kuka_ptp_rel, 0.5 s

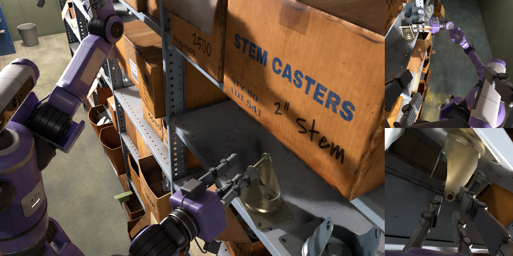R joints 73 45 -19 91 98 -44 -40, 663 21 122, 43 90 1, -85 41 -33, 28. L joints 157 91 -52 90 -42 107 -129, 194 191 379, 51 -60 -61, -52 -78 34, 128. Torso joints 538. Camera 723 -506 643, -24 76 -60, 95 30 0

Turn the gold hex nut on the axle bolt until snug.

R: PTP_REL {A1 -0.87, A2 -3.14, A3 3.45, A4 -1.09, A5 0.41, A6 -5.32, A7 -52.72}
